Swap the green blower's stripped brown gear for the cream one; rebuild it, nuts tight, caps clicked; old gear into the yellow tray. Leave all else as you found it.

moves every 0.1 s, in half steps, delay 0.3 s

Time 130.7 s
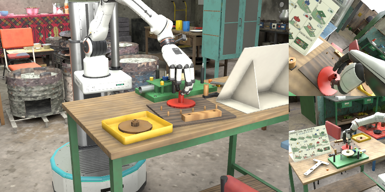C518 R539601586500600501549501413030t521540676i534592678m509592678r486557594l470556585e457498685

Rt500504500i500494500m500495500
Rt500504500i500494500m500501500
Rt500501500i499498500m500499500
Rt501509497i498496498m500495498r500500498l500500498
Rt501517495i498492497m500491497r500500496l501500496
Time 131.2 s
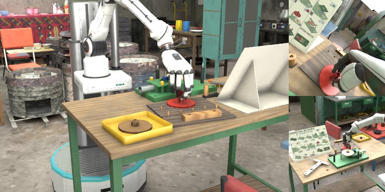C518 R539606586500600500549500413016t521546677i534582678m509585678r486557594l470556585e458499684

Rt501515496i499493497m500493497r500500496l501501496
Rt501516495i499492497m499493497r500500496l501501496
Ri498492497r500500496l501501496
Rt502516495r500500496
Rt502516495i498491497m500492497r500501496l500501497
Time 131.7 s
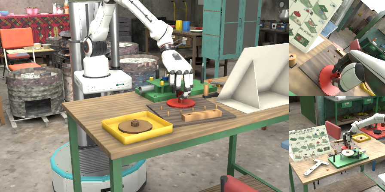C518 R539606586500600500549500413013t521548676i534581678m509584678r486557590l470556581e458499684

Rt502517495r500501496l500501497
Rt502517494r499501496l500501497
Rt502518494i498490496m500492496r499501497l500501497
Rr499502498
Rr500502498l500501498
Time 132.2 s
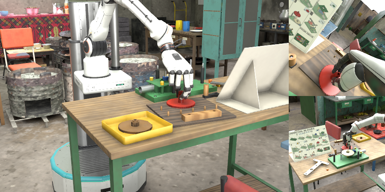C518 R539606586500600500549500413012t521548676i534581678m509583678r486558584l470558576e458499684

Rt502519494m499491496
R502488504t502520493i498490496r500502499
R505474507i498489496
R513456518m500490496
R523442532499500501500t502521493i497489496
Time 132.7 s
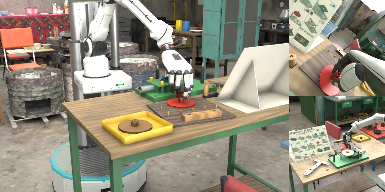C518 R539606586500600500549500413012t521549676i534581678m509583677r486560580l469559572e458499684

R530430547i497488496
R535426562
R536424574
R533426579
R526432584
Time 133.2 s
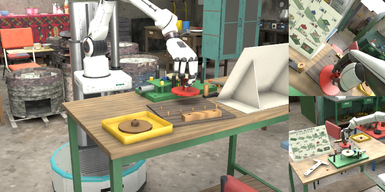C518 R545592594500600500549500413011t521549676i534581678m509584678r486561580l469559572e456496690

R522436588
R521440593
R517446594
R513454599
R509458603
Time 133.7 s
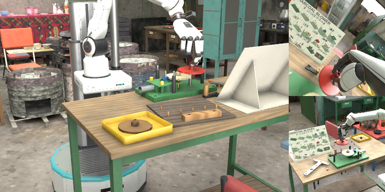C518 R554574616500600499549499413011t521549676i534580678m509584678r486561580l469559572e452490703

R506468600
R502484592
R500504574501500501500
R499520548
R497522527
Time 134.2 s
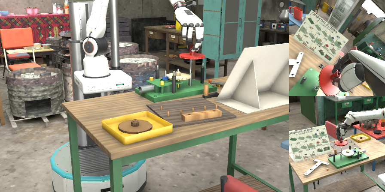C518 R557563643500600499549499413011t521549676i534580678m509584678r486561580l469559572e445486713

hold
hold
hold
R499502501499500499500
R497506503496500496500
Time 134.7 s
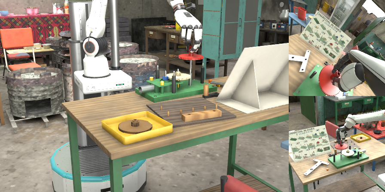C518 R558567652500600499549499413011t521549676i534580678m509584678r486561580l469559572e442485717

R497508503496498496500
R496508502
R497508500
R497508500
R497508500
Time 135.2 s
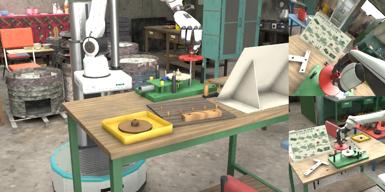C518 R558568653502600497550497413011t521549676i534580678m509584678r486561580l469559572e441485717

R497506500
hold
hold
R499500501
R499518501
